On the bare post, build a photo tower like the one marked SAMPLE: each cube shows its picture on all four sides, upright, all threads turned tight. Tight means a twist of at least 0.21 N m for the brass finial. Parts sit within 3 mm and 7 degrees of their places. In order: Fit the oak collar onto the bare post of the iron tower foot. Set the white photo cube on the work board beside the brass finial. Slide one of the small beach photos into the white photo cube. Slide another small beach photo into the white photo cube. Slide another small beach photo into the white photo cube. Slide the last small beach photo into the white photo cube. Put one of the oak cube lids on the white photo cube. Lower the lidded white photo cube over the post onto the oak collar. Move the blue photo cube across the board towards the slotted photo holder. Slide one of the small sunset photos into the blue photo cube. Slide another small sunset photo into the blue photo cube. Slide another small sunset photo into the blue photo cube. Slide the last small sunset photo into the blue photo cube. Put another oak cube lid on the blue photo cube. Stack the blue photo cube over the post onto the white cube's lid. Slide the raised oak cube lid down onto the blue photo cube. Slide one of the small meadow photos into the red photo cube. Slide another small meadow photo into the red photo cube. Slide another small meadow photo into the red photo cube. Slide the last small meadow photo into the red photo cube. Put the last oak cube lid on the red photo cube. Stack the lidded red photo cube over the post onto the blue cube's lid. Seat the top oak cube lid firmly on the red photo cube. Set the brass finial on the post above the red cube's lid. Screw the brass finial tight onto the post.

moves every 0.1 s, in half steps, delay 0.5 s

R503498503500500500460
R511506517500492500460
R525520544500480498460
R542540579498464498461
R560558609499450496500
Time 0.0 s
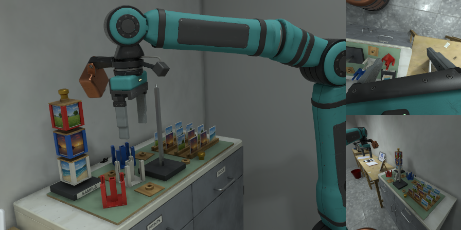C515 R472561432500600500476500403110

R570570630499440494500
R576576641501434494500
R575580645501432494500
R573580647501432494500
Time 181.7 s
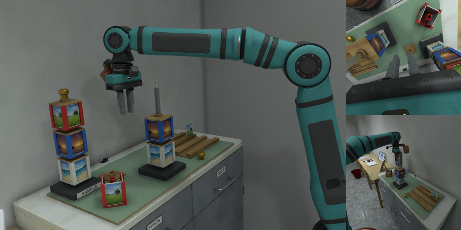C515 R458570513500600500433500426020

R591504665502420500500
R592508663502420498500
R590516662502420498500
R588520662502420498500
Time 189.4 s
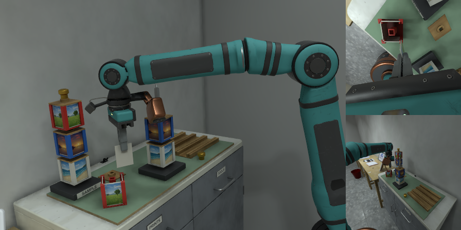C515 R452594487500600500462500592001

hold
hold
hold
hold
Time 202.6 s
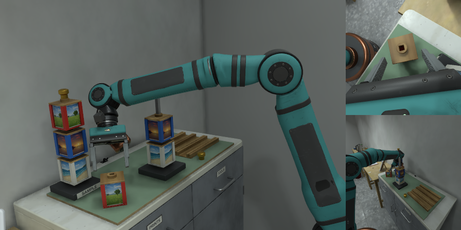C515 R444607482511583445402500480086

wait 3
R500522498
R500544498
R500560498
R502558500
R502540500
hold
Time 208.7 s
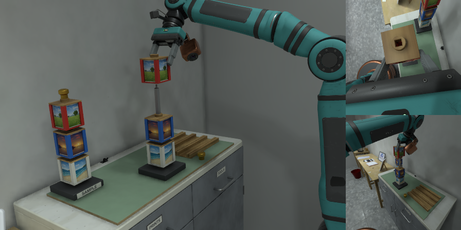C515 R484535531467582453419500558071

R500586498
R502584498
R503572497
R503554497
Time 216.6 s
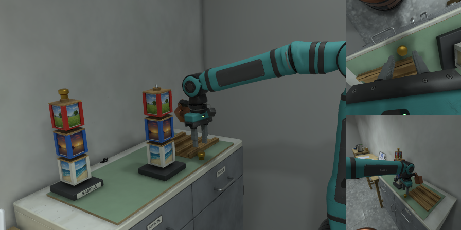C515 R518617551502600498432500427044

R500500498
R500518498
R501536496
R501548496
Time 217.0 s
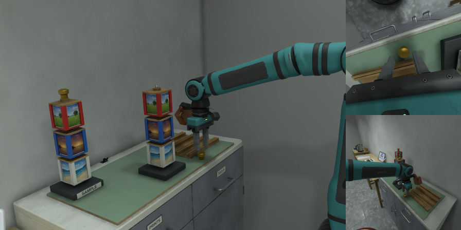C515 R518620551500600500436500424044

R501548496
R502532498
hold
hold
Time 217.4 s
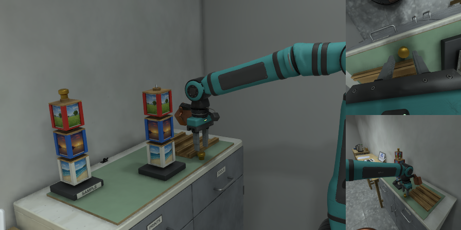C515 R518621551500600500435500424044

R500500498500498500460
R500498498500498500460
R500498498500498500461
hold
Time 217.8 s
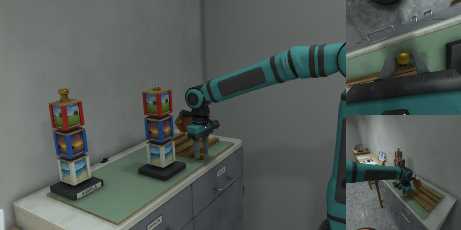C515 R518628551500600500435500424044

hold
hold
R500462498
R500424500
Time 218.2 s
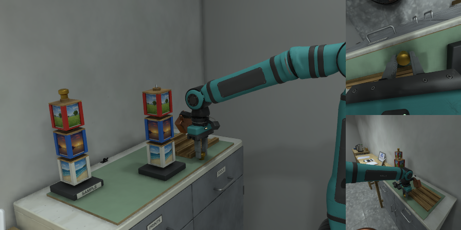C515 R518628551500600500436500423031

R502374500
R502340498
R502320498
R502312498
R502308498
R502308498
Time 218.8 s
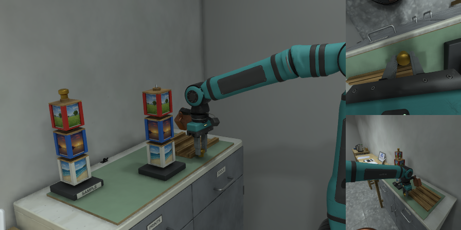C515 R518623551500600500436500423031

R501306496500498500500
R497308493500490500500
R488312489500470500500
R477322483500446500500
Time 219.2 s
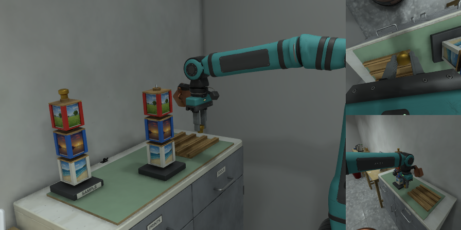C515 R518597551500600500436500423031

R463350474500414500500
R450384465500386500500
R441424459500366500500
R436458456498356500500
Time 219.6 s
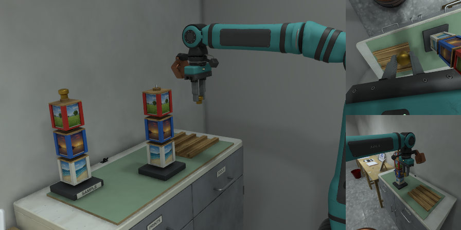C515 R518568551500600500438500422031

R436480456498352500500
R436492456498350500500
R434496455500350500500
R434496453500350500500
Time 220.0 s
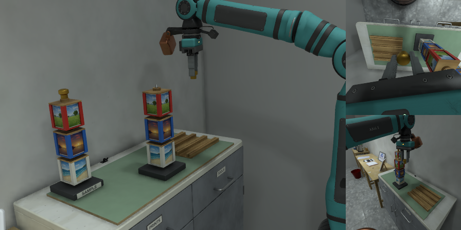C515 R512546548500600501476501403031

R434498453500350500500
R434498455500350500500
R436498456498350500500
R436498456498352500500
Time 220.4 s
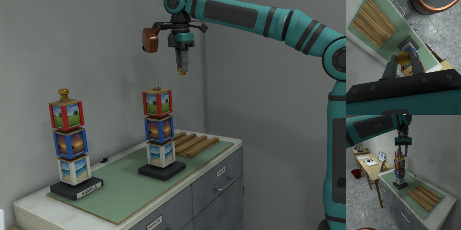C515 R503543541500600500551500414031

R441498459500362500500
R449498462500378500500
R461506473500406500500
R472512480500434500500
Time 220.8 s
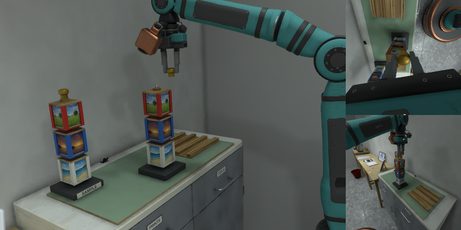C515 R493543534500600501597500474031

R486514489500462500500
hold
hold
hold
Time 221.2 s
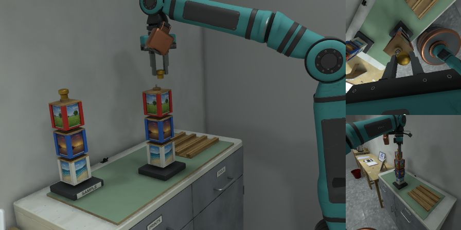C515 R483543528500600500590500543031

hold
hold
R500502500
R500508500
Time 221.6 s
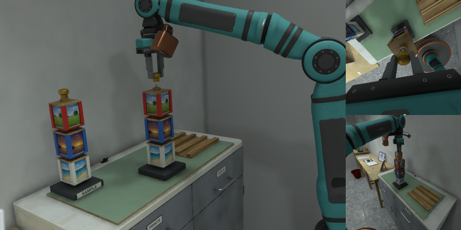C515 R481545527500600500578500562031

R502514500
R502516498
R504516499
R502516498
R502512498
hold
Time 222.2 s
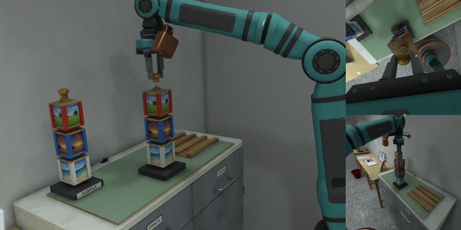C515 R480546527500600500578500562031

hold
hold
R503500497498546500500
R503500497498590500500
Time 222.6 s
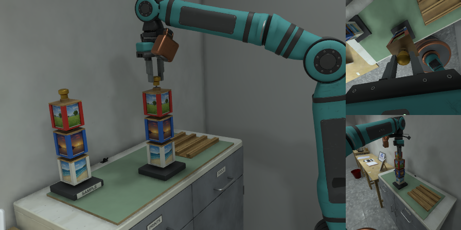C515 R481548527500600500578500562031

R503500497498632500500
R503500497500648500500
R503500497500656500500
R503500497500656500500
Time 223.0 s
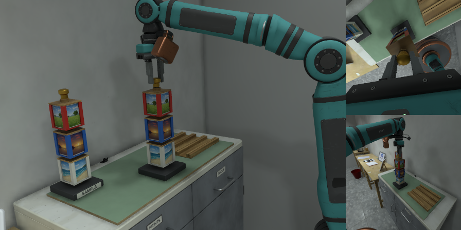C515 R480549527500600500578500562031

R503500497500658502500
R503500497500658502500
R503500497500658502500
R501500496500658500500
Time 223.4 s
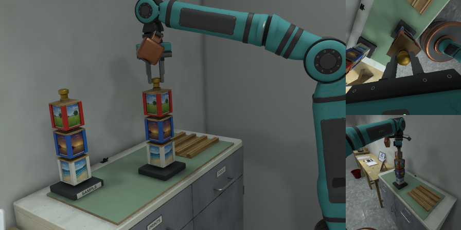C515 R481549527500600500599500515031

R501500496500654500500
R501500496500628500500
R501500496500598500500
R501500496500574500500
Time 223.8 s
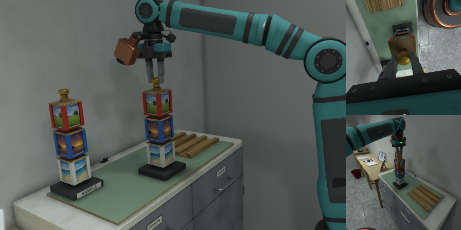C515 R481549527500600500579500439031

R501500496500560500500
R501500496500556500500
R501500496500554500500
R501500496500568500500
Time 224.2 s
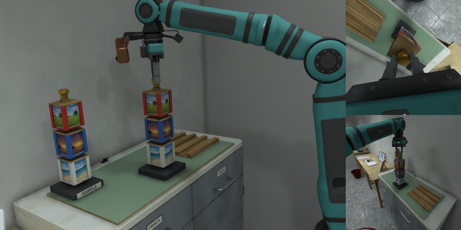C515 R481549527500600500512500401031

R501500496500596500500
R501500496500624500500
R500500498500644500500
R500500498500652500500
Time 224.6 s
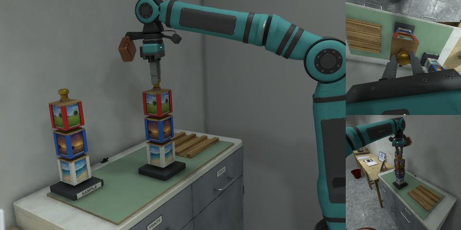C515 R481549527500600500477500403031

R500500498500656500500
R500500498500658500500
R500500498500658500500
R500500498500658500500
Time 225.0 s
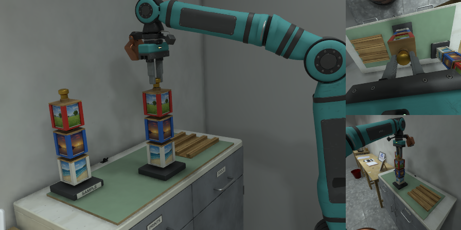C515 R481549527500600500438500421031

R500500498500658500500
R500500498500658500500
R502500498500638500500
R502500498500596500500
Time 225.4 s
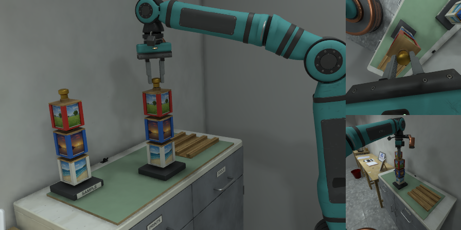C515 R481549527500600500401500488031

hold
hold
hold
hold
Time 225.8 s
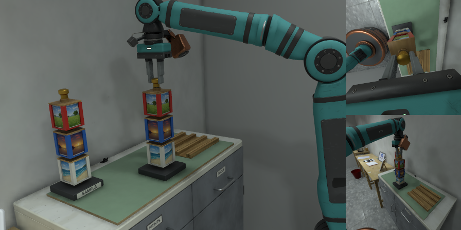C515 R480549527500600500423500564031

hold
R502496498
hold
hold
